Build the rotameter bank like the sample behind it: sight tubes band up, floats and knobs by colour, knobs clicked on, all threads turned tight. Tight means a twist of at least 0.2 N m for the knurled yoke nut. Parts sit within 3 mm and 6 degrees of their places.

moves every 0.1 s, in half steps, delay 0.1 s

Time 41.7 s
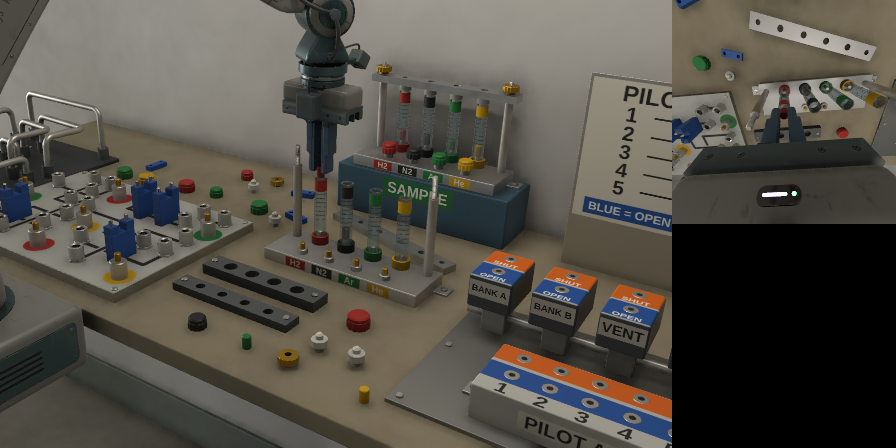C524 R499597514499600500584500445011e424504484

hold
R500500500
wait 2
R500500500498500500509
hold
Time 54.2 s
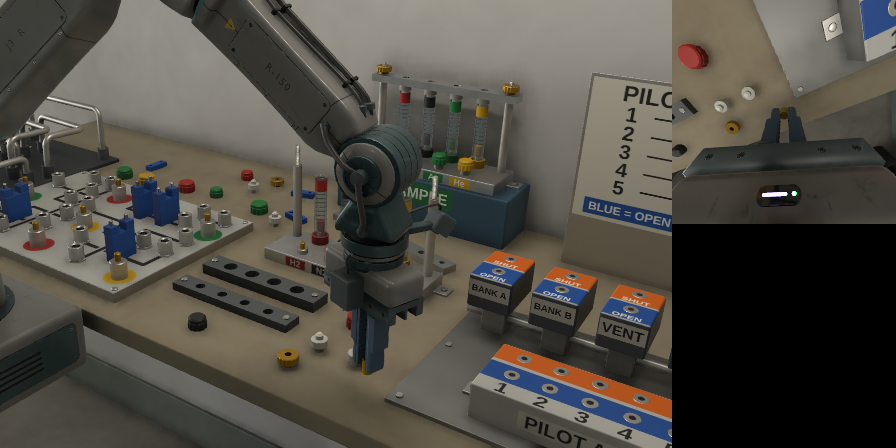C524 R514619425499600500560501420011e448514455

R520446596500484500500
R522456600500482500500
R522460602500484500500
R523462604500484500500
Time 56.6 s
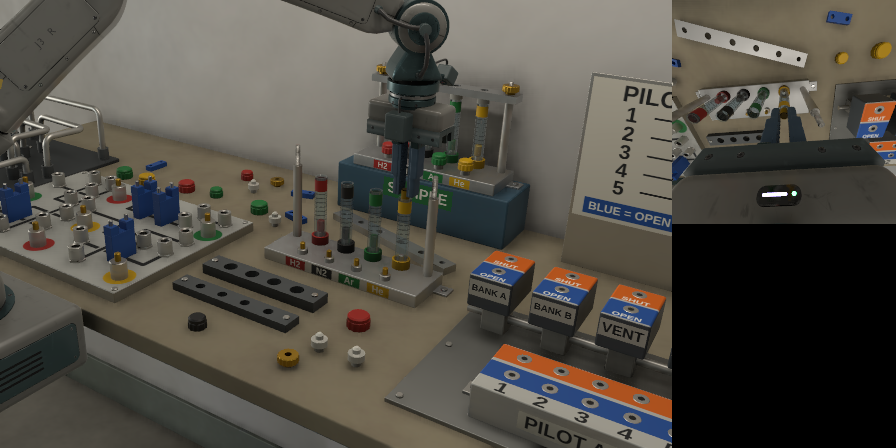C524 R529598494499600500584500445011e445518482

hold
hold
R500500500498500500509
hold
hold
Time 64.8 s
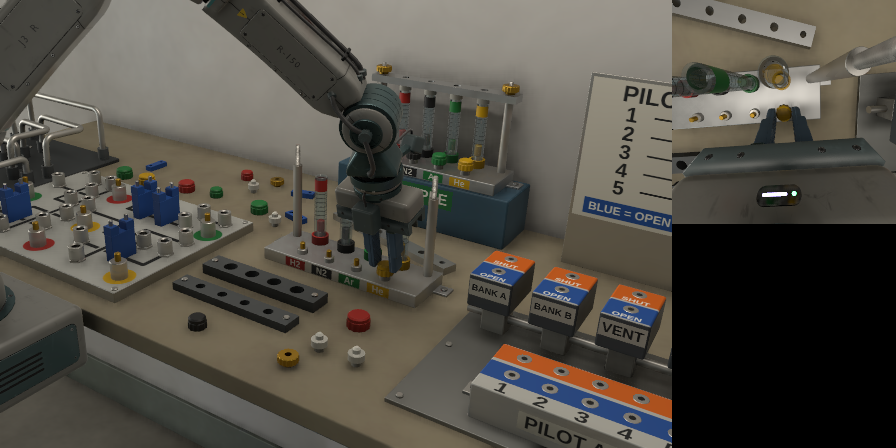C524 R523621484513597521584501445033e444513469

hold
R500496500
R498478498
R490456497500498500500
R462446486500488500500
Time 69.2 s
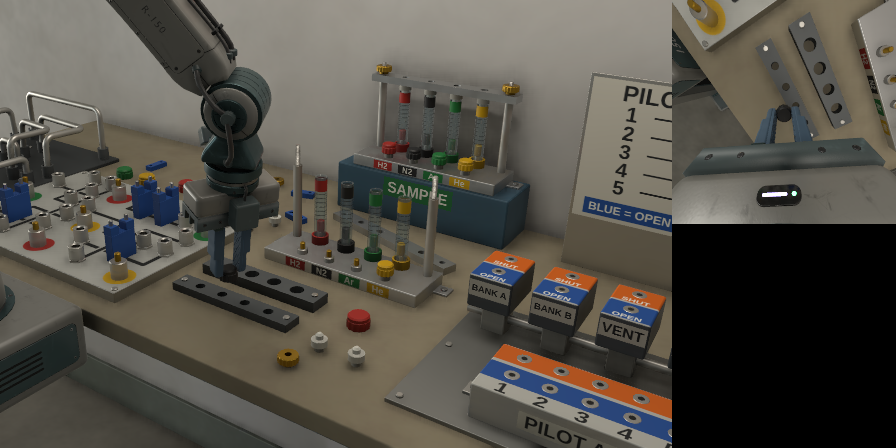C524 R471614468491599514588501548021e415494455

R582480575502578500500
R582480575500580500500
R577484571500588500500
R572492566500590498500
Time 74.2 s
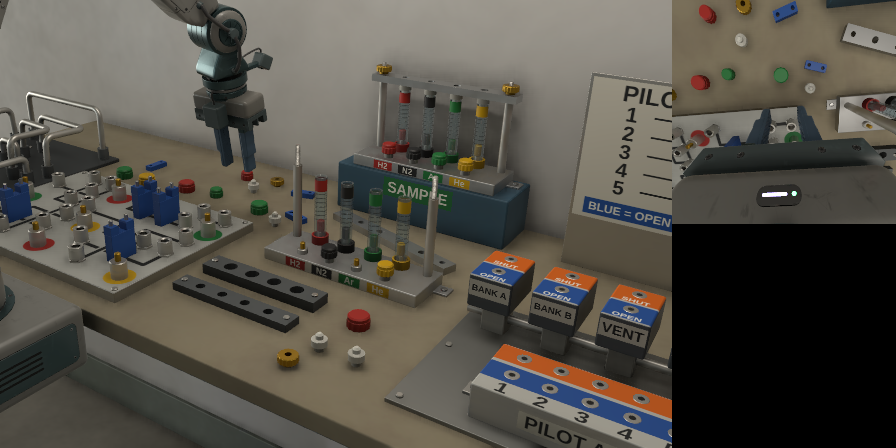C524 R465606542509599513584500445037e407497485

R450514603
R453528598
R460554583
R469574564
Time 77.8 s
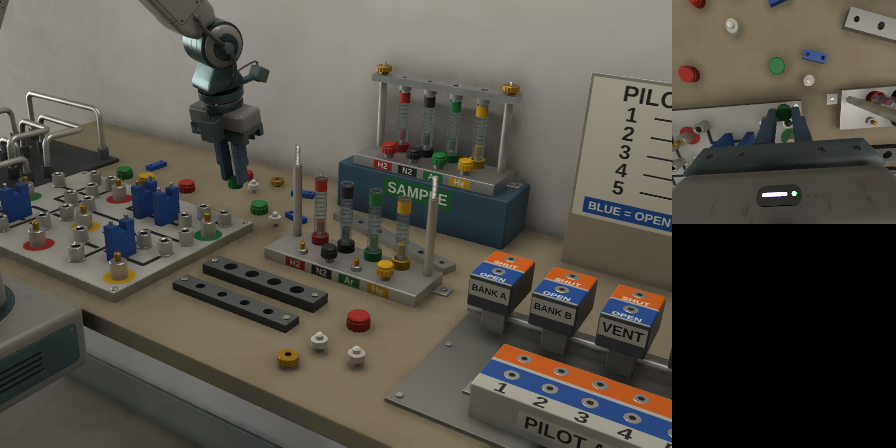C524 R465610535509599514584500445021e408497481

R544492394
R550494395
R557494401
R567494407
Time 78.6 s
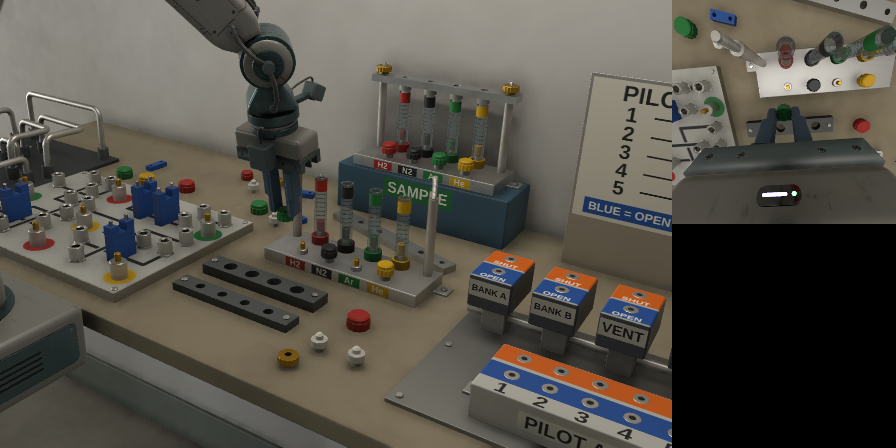C524 R489607497509599514584501446021e416496470

R606520475
R593540483
R559550489
R526548495
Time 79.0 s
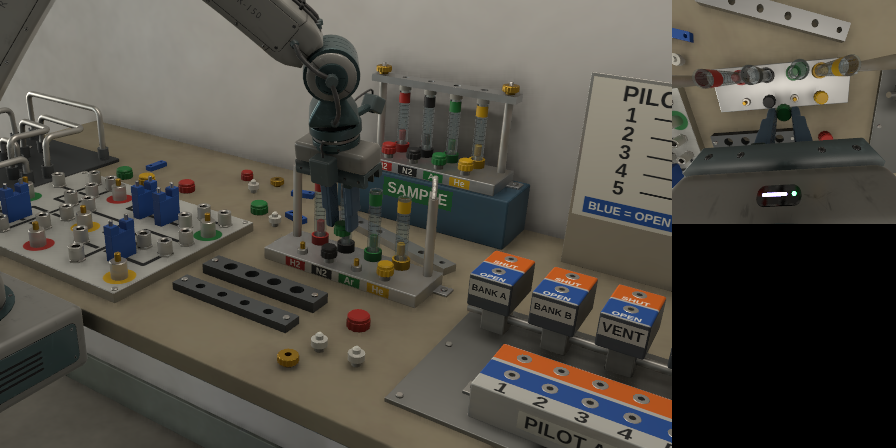C524 R507610492508599514584501446021e432504472

R504530500
hold
hold
hold
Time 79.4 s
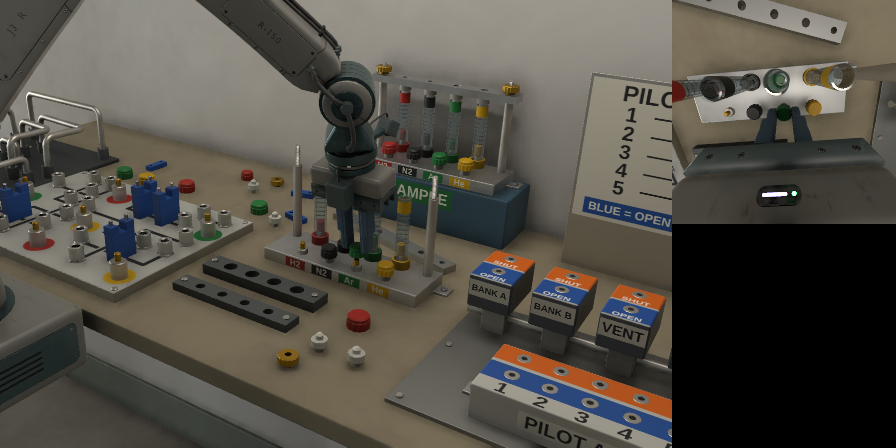C524 R513618491509599514584500445021e437508473

hold
hold
R500508500
R500514500
R500520500
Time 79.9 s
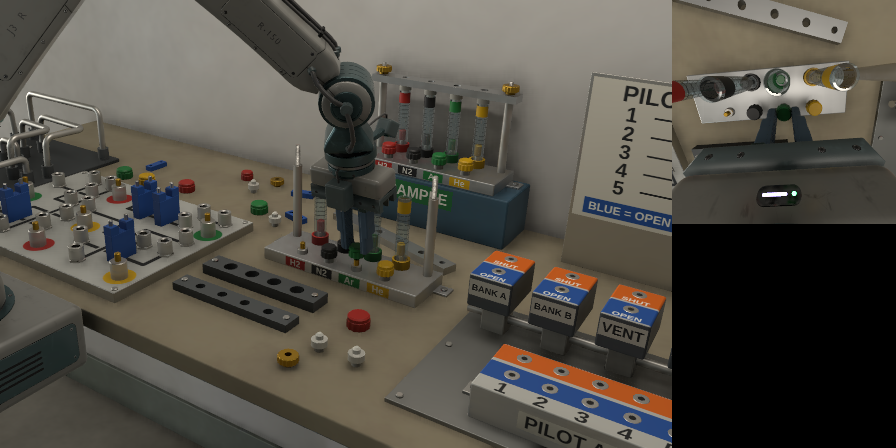C524 R513618491509599514584500445021e437508473

R498518500
R498520500
R500520500
R500524500
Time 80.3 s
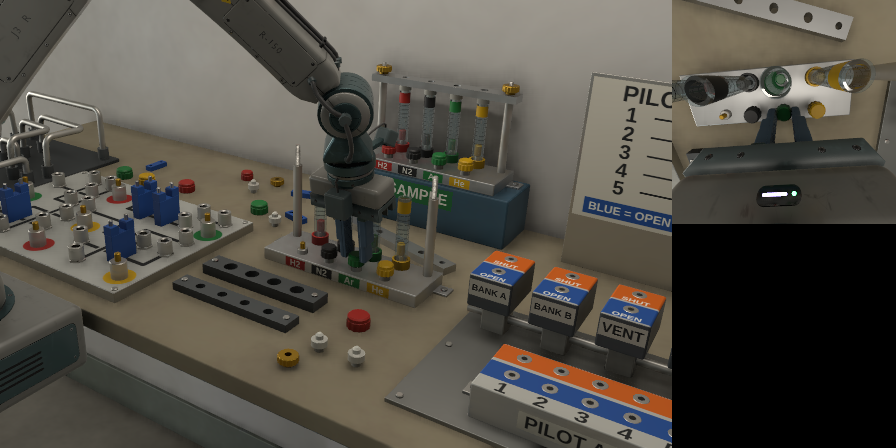C524 R513621491509599514584500445021e439509473

R500528500
R500528500
hold
hold
R500520500
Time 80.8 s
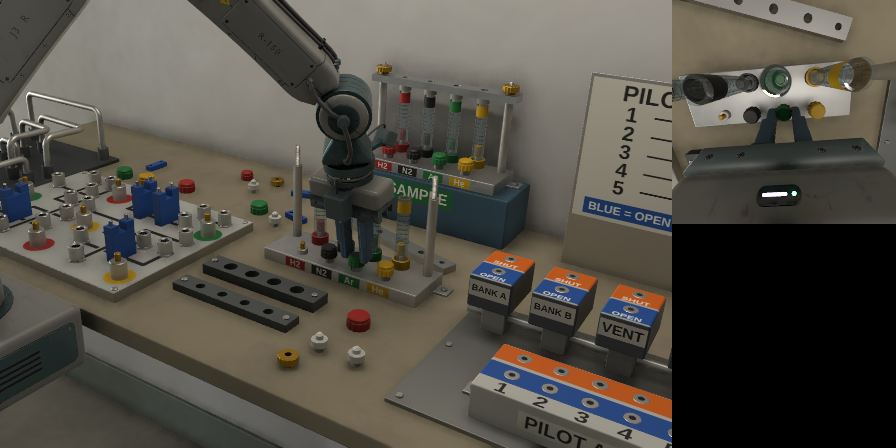C524 R513621491510598515584500445021e439509473

R500512500
R500504500
R500496500
hold
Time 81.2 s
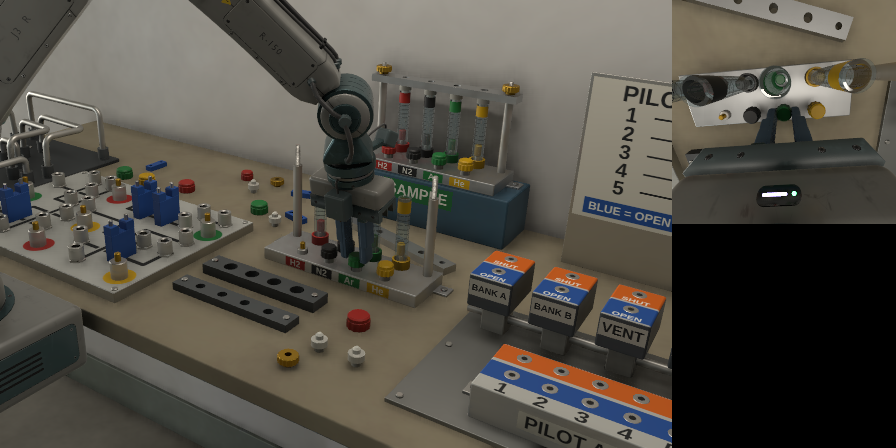C524 R513621491509599514584500445021e439509473

hold
R500496500500500500512
hold
hold
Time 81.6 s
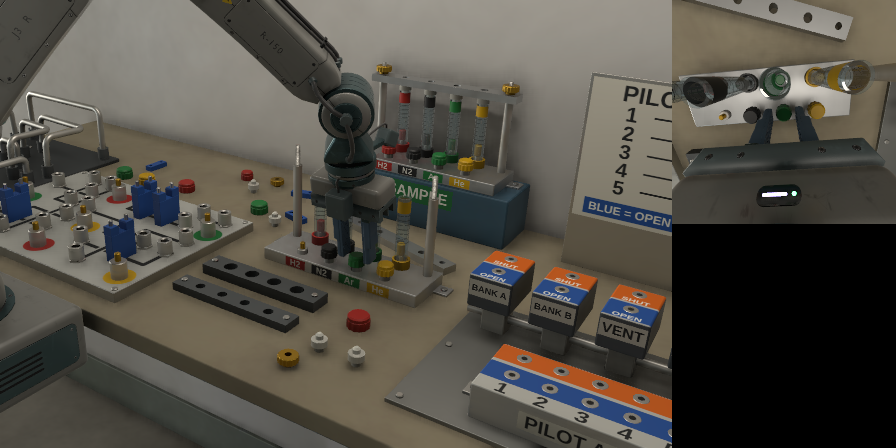C524 R513621491509599514584500445032e439509473

hold
R500496500
R500478500
R500454500
R499422506
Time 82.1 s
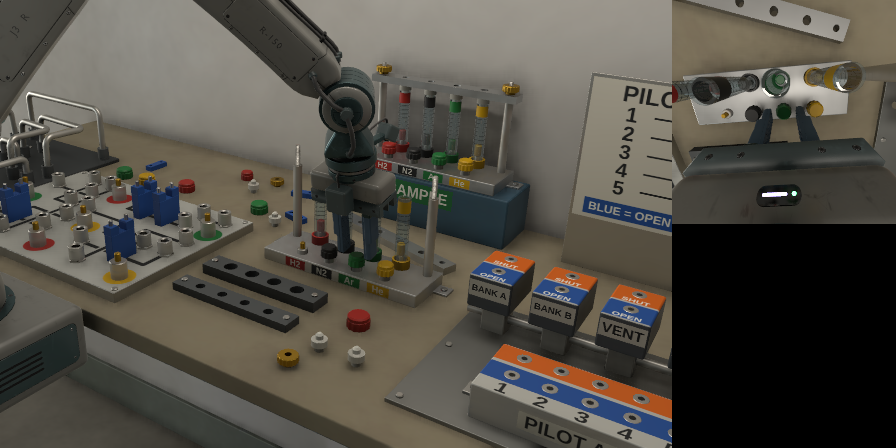C524 R513618491509599514584500445033e438509473

R498400516500500500504
R498394534
R495408555
R492442582
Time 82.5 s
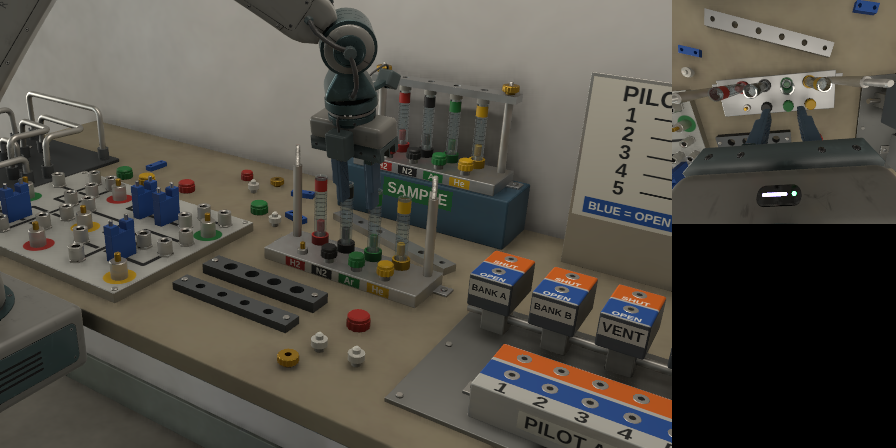C524 R512599495509599514584500445037e430503472

R488476604
R481502613
R473512614
R463516609
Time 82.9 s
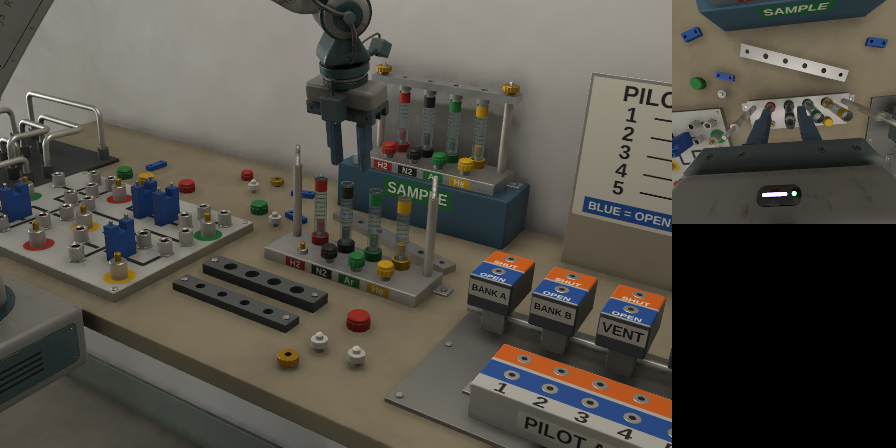C524 R510594515509599514584500445037e428504478

R454518606
R448518603
R442516602
R440516600
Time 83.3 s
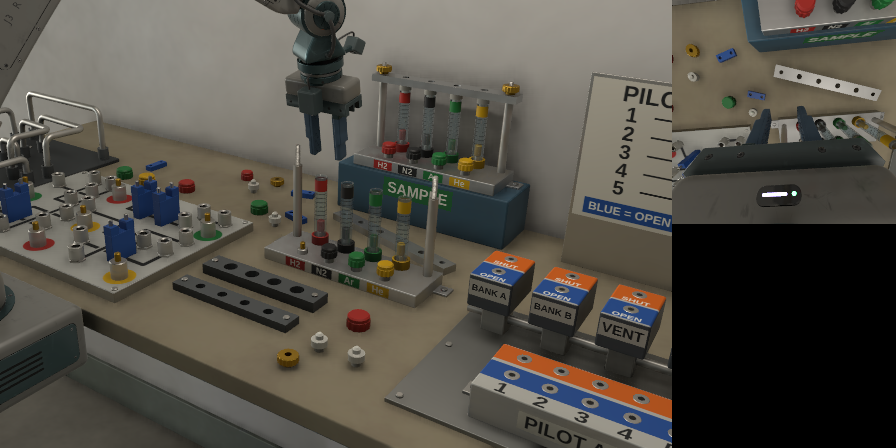C524 R502597534509599513584500445037e425506487

R437516598
R437516596
R437516596
R437516596
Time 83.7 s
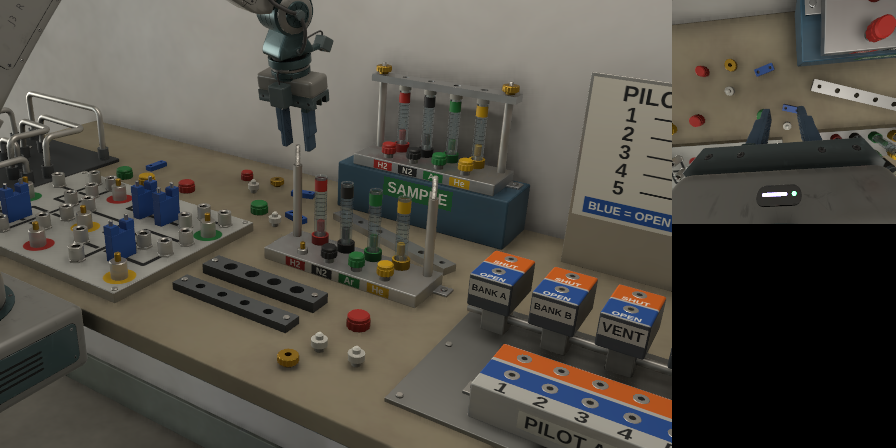C524 R488601556509599513584500445037e421508496

R437516598
R437516596e474526555
R437518596
R439526594
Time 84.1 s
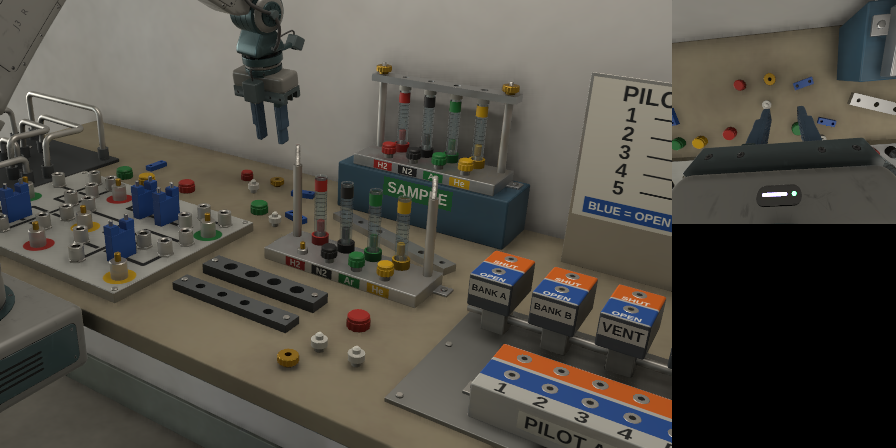C524 R475604576509599513584499445037e416512506

R442540590
R453562574
R463578557
R478576533
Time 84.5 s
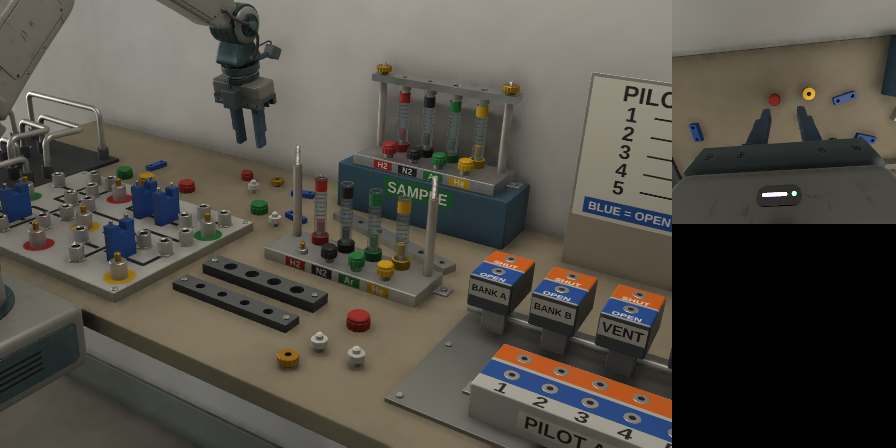C524 R464614592510599513584499445037e413520517

R490558515
R500532502
hold
hold
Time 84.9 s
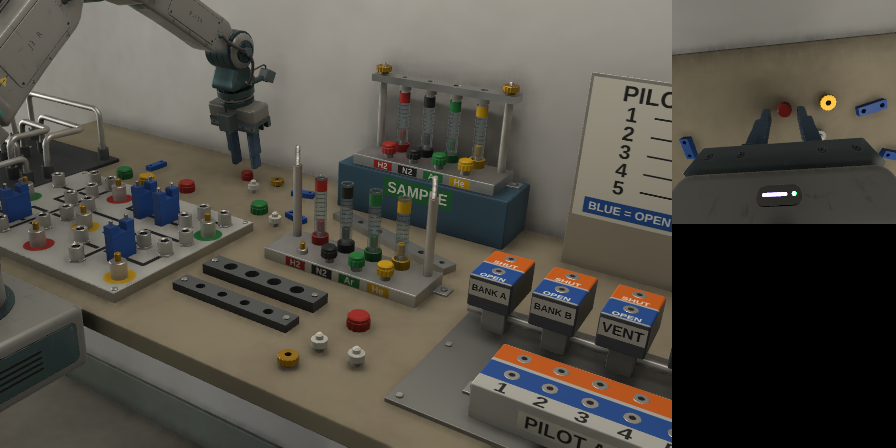C524 R462624595510599513584499445037e413526522

hold
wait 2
R500508500
R500518500
R500524500
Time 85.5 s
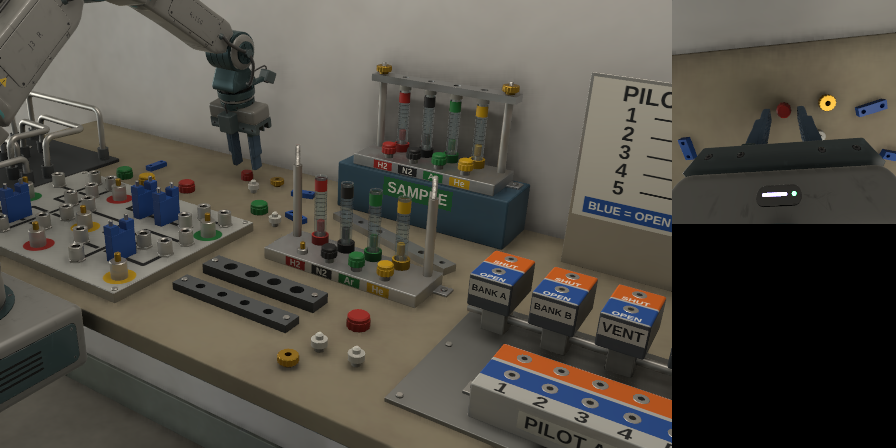C524 R462625595510599514584499445037e413526522

R500520498
R500512498
R500504500
hold
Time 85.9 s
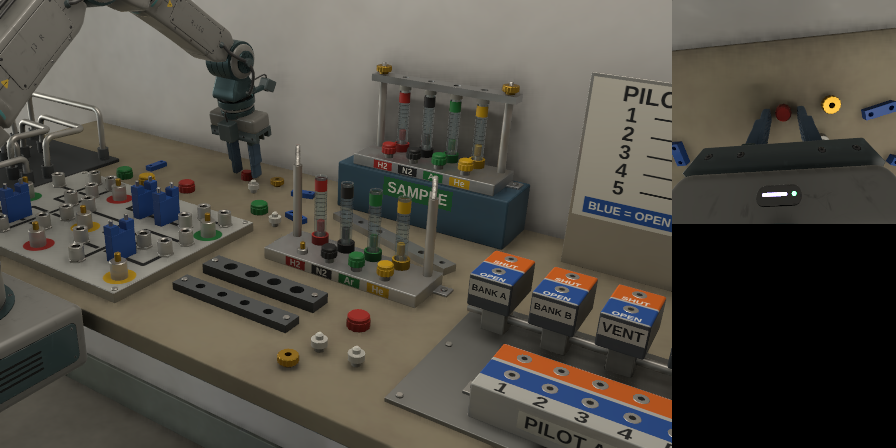C524 R462629595510599513584499445037e414528523

R500498500500500500463
hold
hold
hold
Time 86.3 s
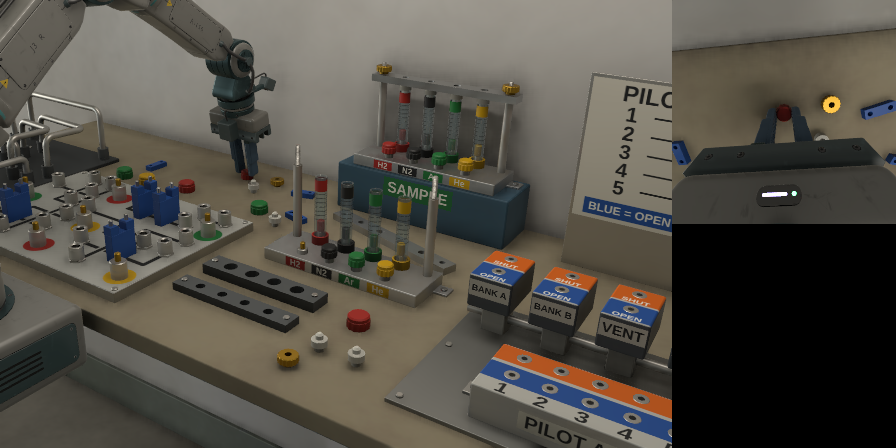C524 R462628595510599513584499445021e414528523

hold
hold
R500478498
R501454492
R501430472
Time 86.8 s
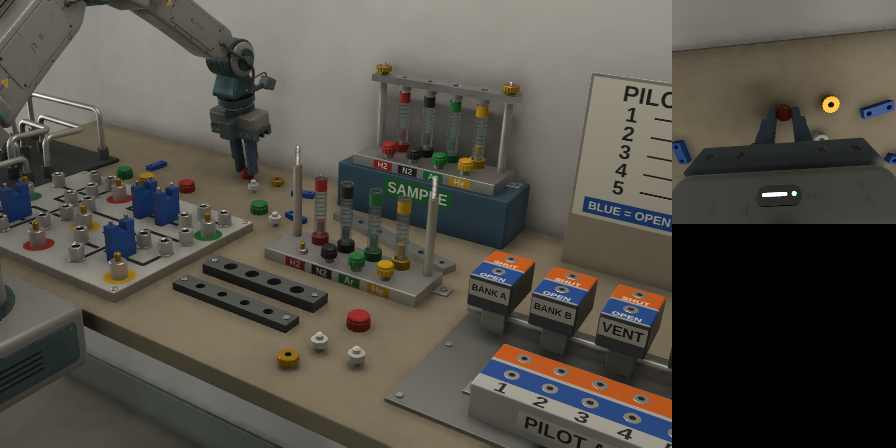C524 R462626595510599513584499445021e414528523

R501426445
R502438419
R502458401
R503480391
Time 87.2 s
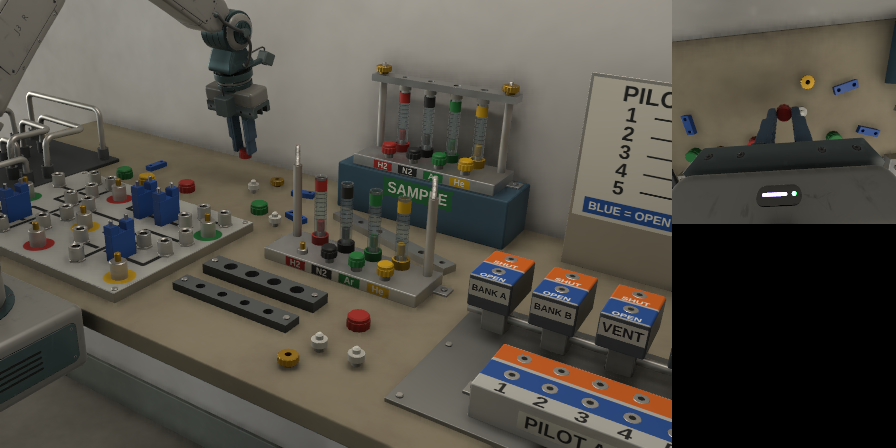C524 R463613583510599514584499445021e411516514

R503488389
R503492389
R503492389
R503494389
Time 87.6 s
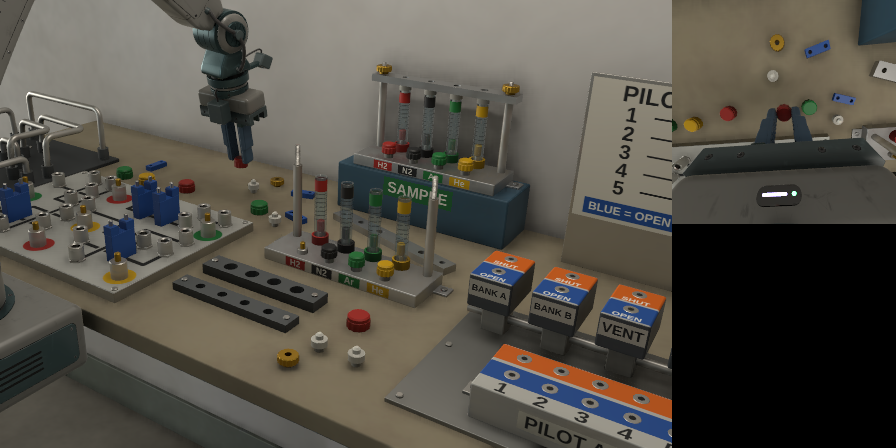C524 R463610561509599514584500445021e409505499

R503494389
R505494389
R511492388
R521492391
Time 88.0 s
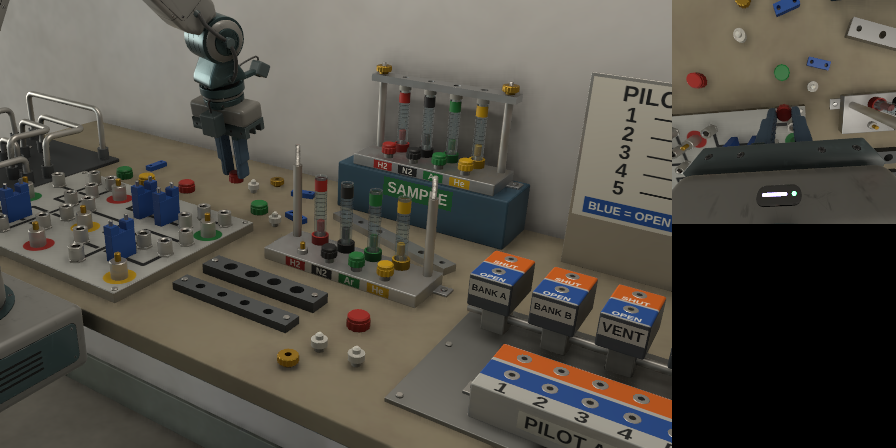C524 R464609538509599514584500445021e407498486

R532492395
R549494403
R564494414
R580496426
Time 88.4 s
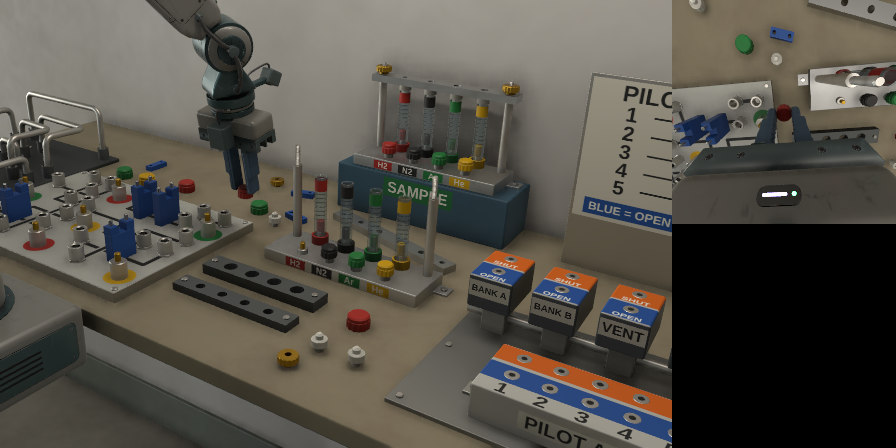C524 R471608518509599514584500445021e407494475

R589502439
R589522449
R578542458e563530519
R549550474
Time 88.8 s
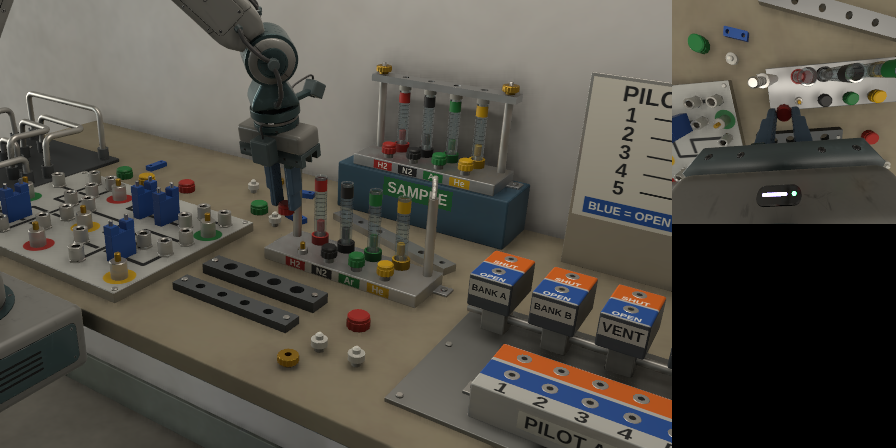C524 R486609507508599514584501445021e416497474

R521546489
R504528498
hold
hold
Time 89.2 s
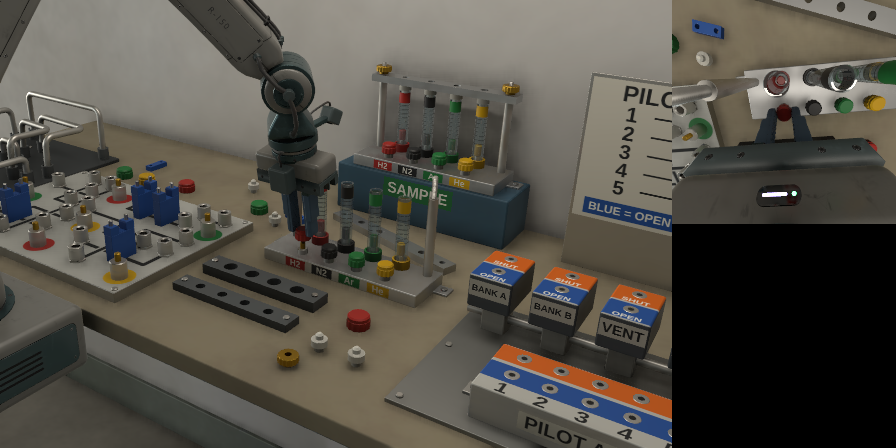C524 R493618504509599514584500445021e424501477

R498498500
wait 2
R500508500
R500514500
R498520500
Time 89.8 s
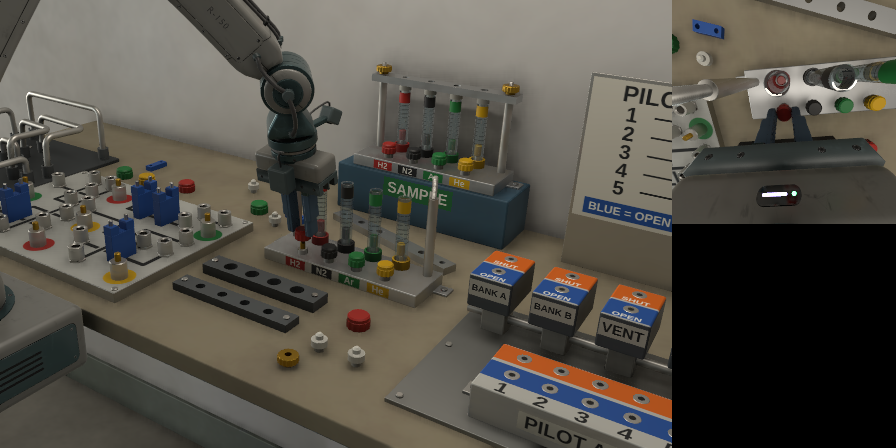C524 R493618504509599514584500445021e424502477

R500518500
R500520500
R500520500
R500524500
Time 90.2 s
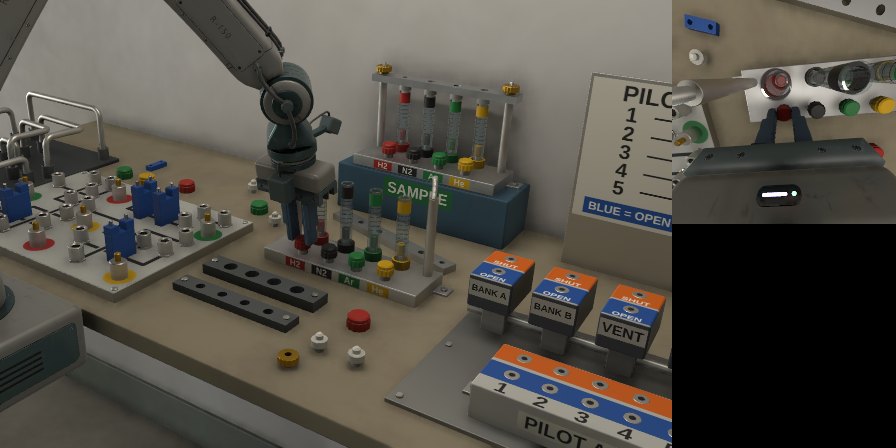C524 R493621504509599514584500445021e426503478

R500528500
R500528500
hold
hold
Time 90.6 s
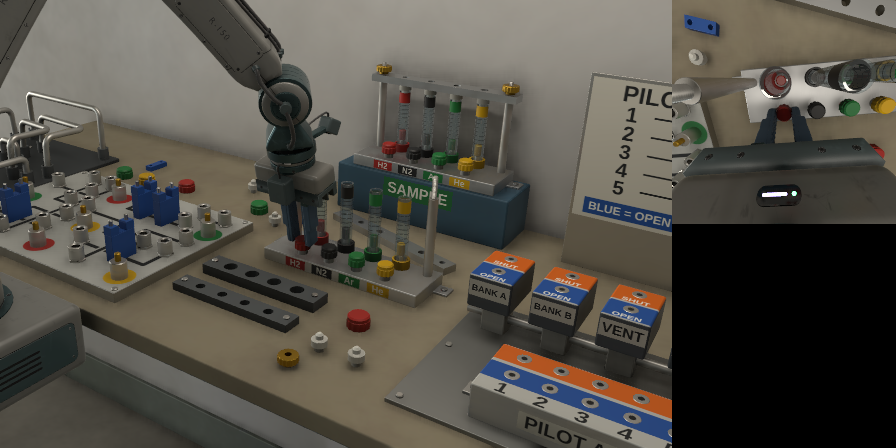C524 R493621504510598515584500445021e427503478

R500520500
R500512500
R500504500
R500498500
R500496500
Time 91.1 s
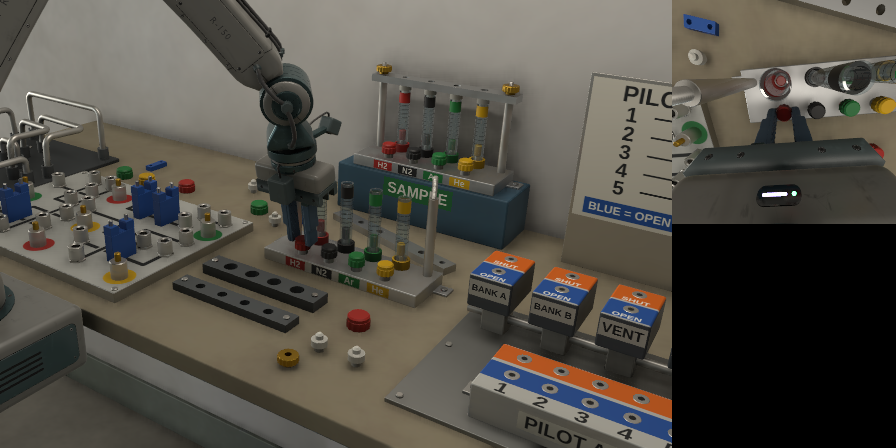C524 R493621504509599514584500445021e426503478

hold
hold
R500496500500500500512
hold
R498498500
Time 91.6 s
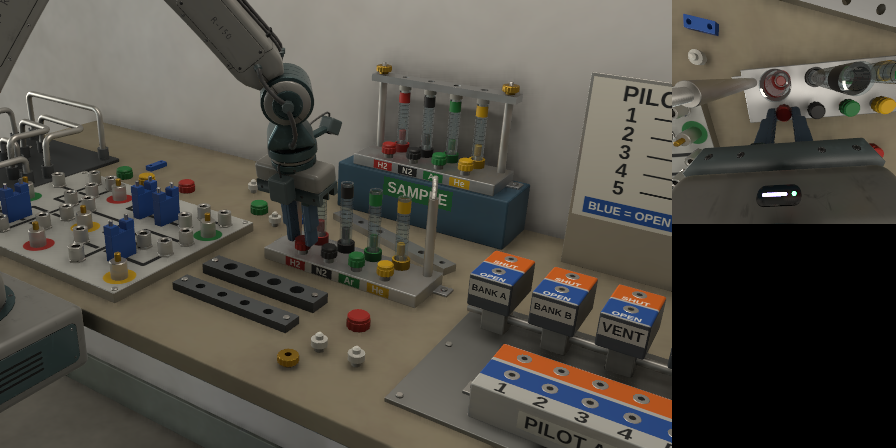C524 R493621504509599514584500445033e426503478

hold
R498490500
R498474500
R487454510
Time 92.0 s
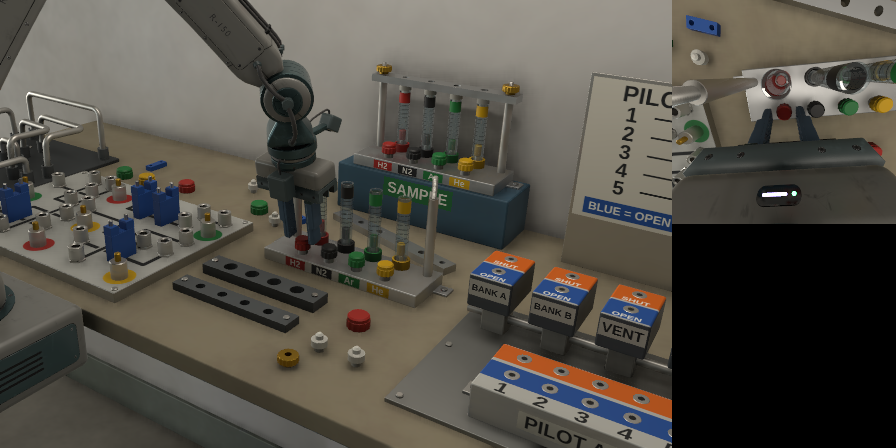C524 R493620504509599514584500445033e426502478

R465440524498500500500
R438444540496500502500
R421462550495500505500
R416480556493500507491
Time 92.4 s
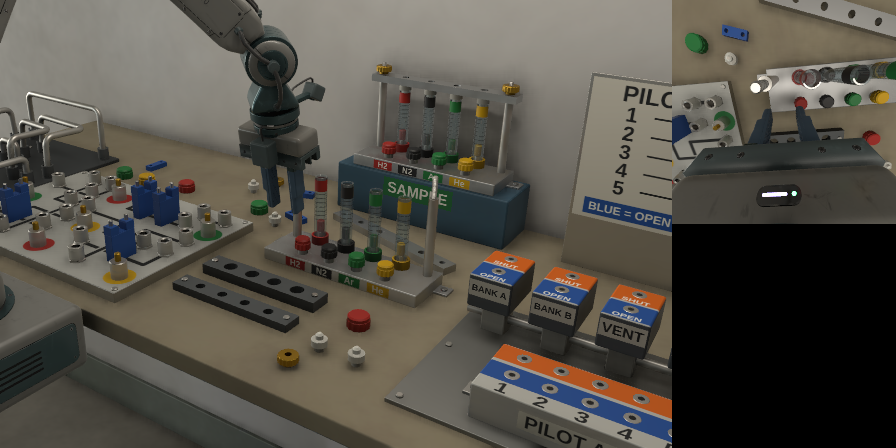C524 R484609509508599512584500445033e416498476

R415490565491500507500
R434492574491500507500
R466494585491500507500
R508500586489500507500
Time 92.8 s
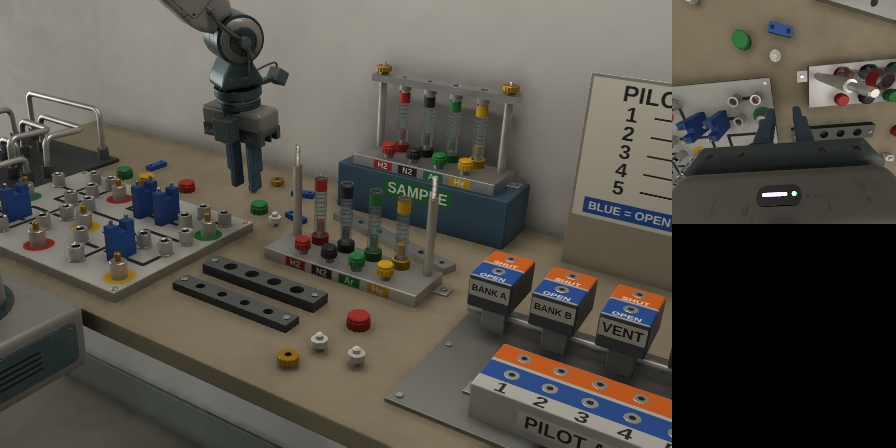C524 R470607520505600507584500445024e408496479

R544510579489500507500
R558534560493500507500
R549564540
R529574523500500500500
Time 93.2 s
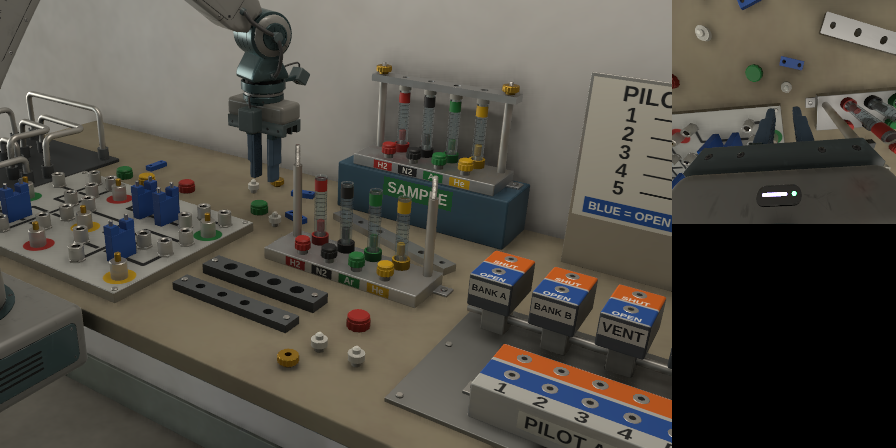C524 R477610537499600499584500445024e416504492

R512564513
R504540503
R502518498
hold
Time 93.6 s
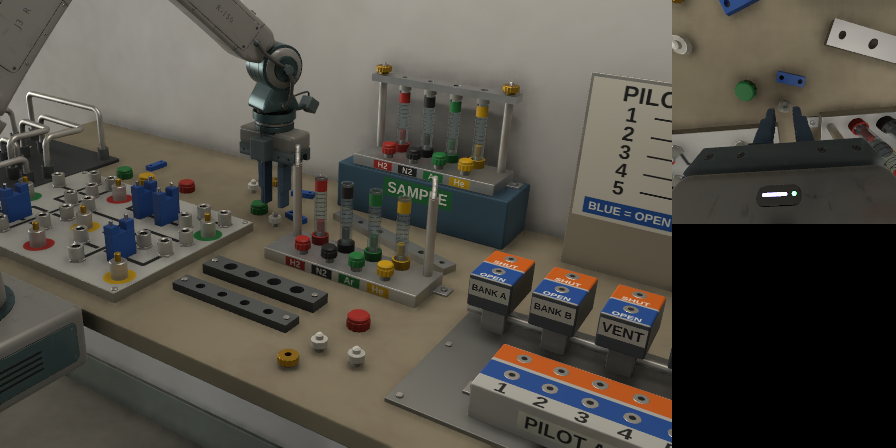C524 R480622539500600499584500445024e422510499

hold
hold
R500510500
R500520500
R500524500
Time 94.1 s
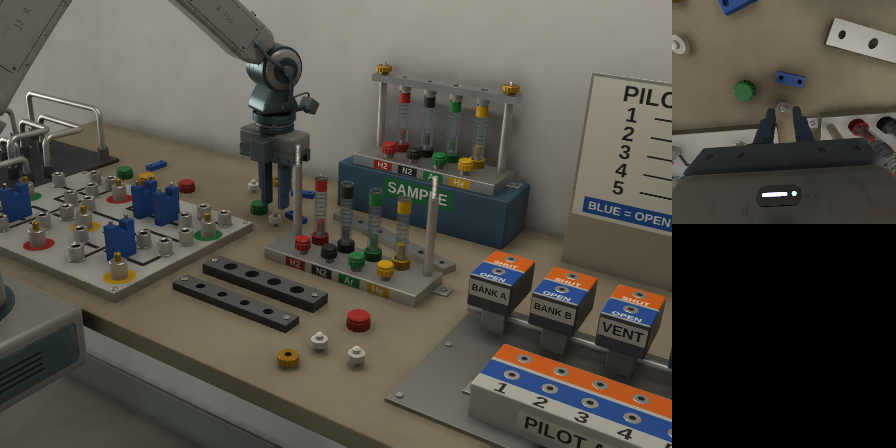C524 R480622539500600499584500445024e423511499

R500520500
R498512500
hold
R500500500
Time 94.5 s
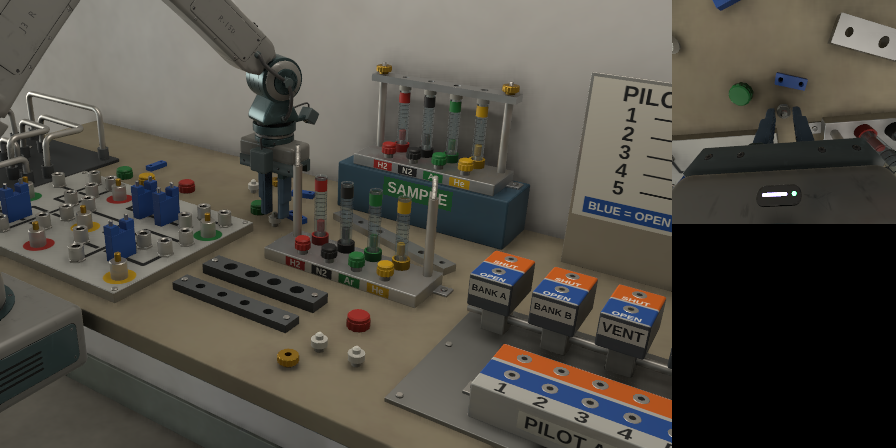C524 R480626539500600499584500445024e424512500

R500500500500500500476
hold
R500500500
hold
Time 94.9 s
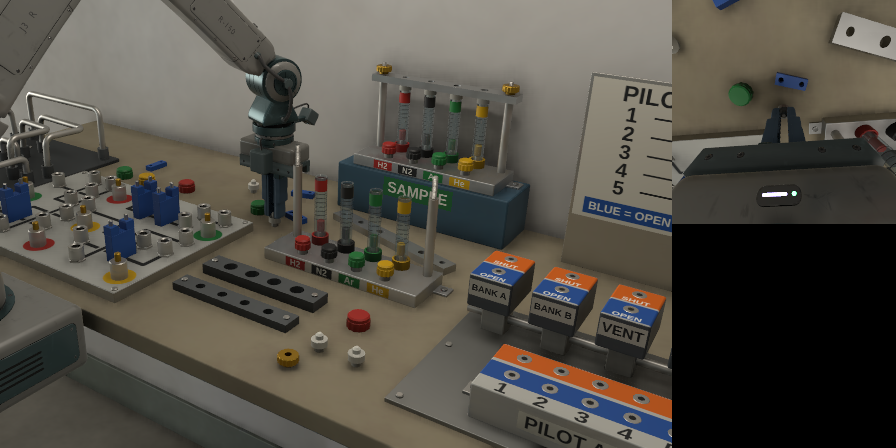C524 R480626539500600499584500445008e424512500

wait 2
R504478498
R509454495
R528432484
R547424472
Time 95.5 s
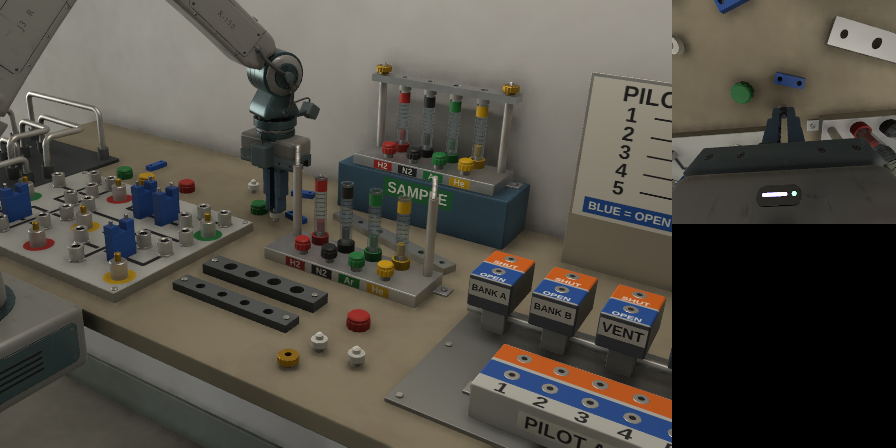C524 R481622539500600500584500445008e423511499

R568426464
R577434456
R581442454
R580444448
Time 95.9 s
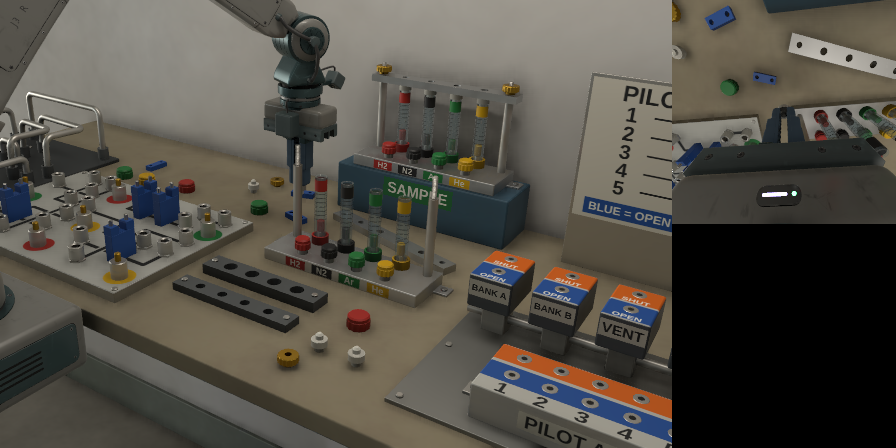C524 R490609533500600499584500445008e425509493

R573444441
R562444432e519502476
R539446421e504488469
R516454415
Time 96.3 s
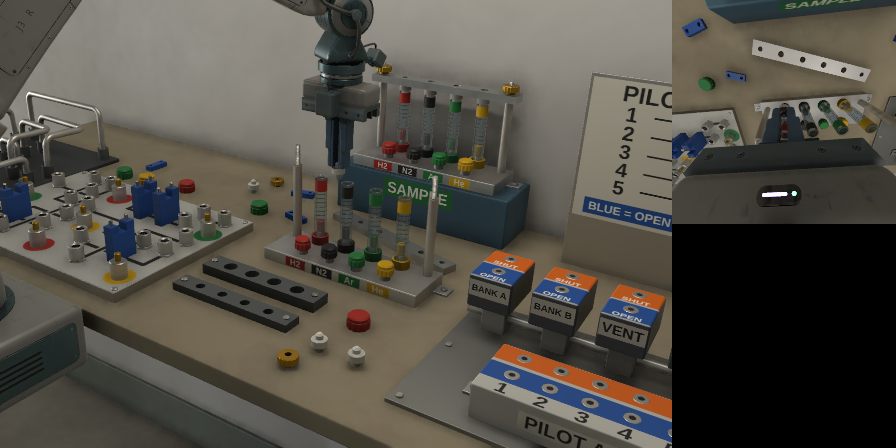C524 R507596521499600500584500445008e431510488

R502480433
R499506460
R500516486
hold
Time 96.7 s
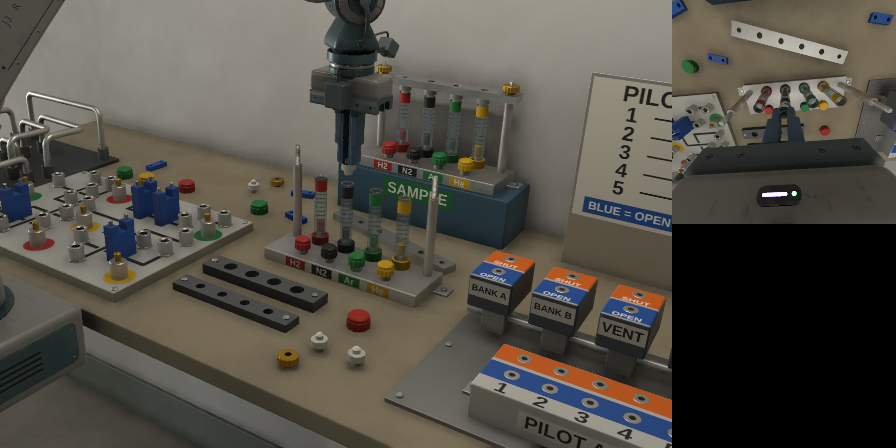C524 R509592508500600500584500445008e430506482

hold
hold
hold
R498508500
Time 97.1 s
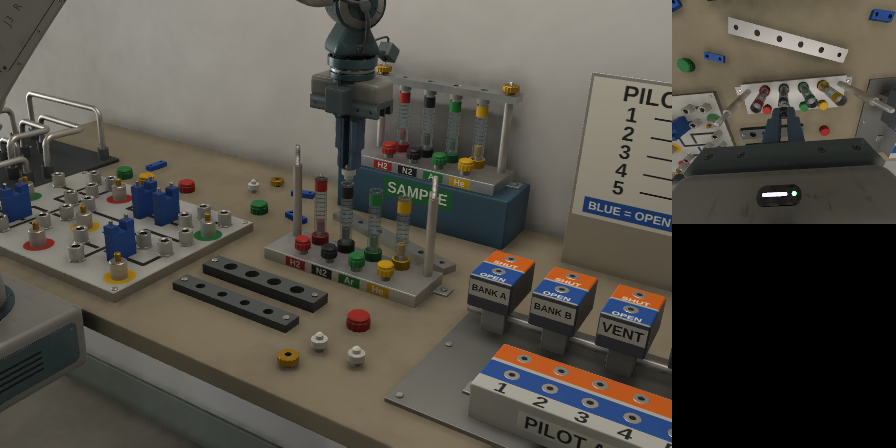C524 R509593507499600499584500445008e430506482

R498518500
R498526500
R500524500
R498528500
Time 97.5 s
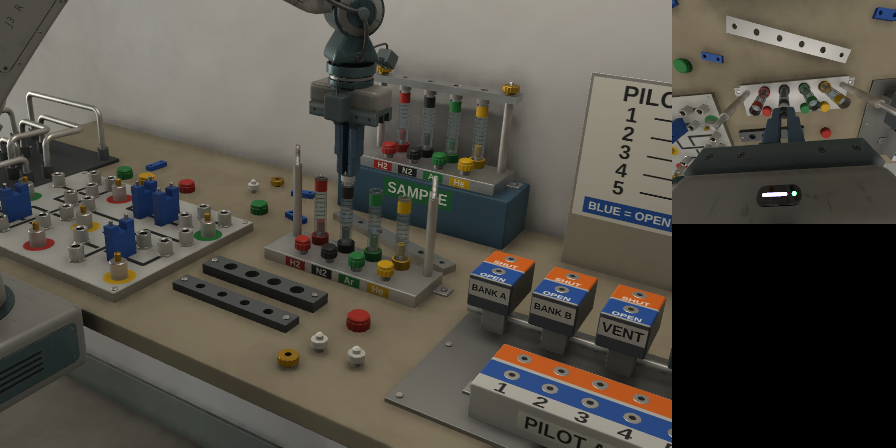C524 R509595507500600500584500445008e430507483

R500532500
R498528500
hold
hold
R500514500
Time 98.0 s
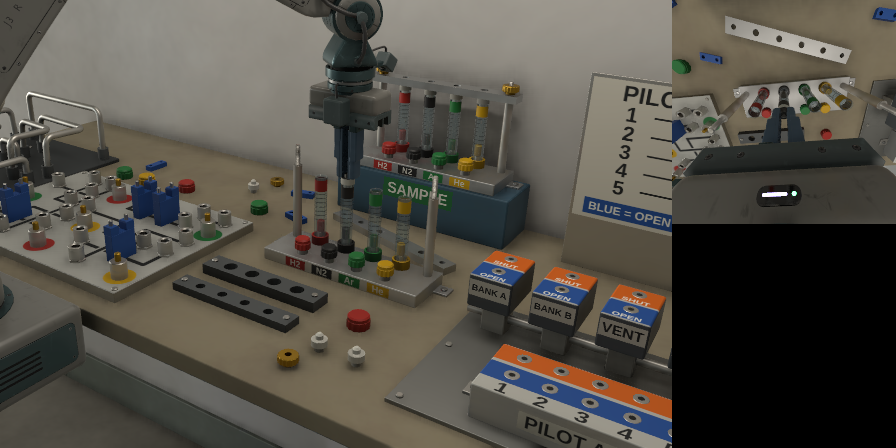C524 R509596507501600500583500445008e431507483

R500502500500500500512
R500500500
hold
hold
